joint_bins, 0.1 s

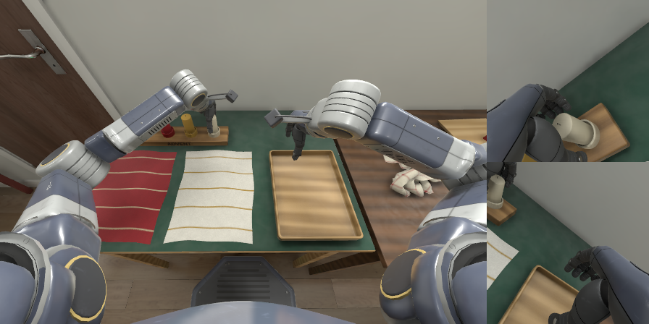R joints 45 82 -71 123 57 -99 68, 435 -138 173, 0 0 -100, 100 1 0, 66, tips 15 6 125, 22 88 126, 4 87 125, -12 88 122, -27 90 109. L joints 29 72 -74 82 41 -78 49, 615 117 89, 0 0 -100, -100 -1 0, 66, tips 15 -6 125, 21 -87 126, 4 -87 125, -12 -88 121, -27 -88 109. Torso joints 467. Base. Head 0 55. Camera 106 0 557, 57 0 -82, 0 -100 0

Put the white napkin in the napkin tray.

128 128 128 128 128 128 128 176 128 128 128 128 128 128 128 128 128 128 128 128 128 128 128 128 131 132 130 131 123 127 176 128 128 128 128 128 128 128 128 128 128 128 128 128 128 128 128 128 128 128 128 128
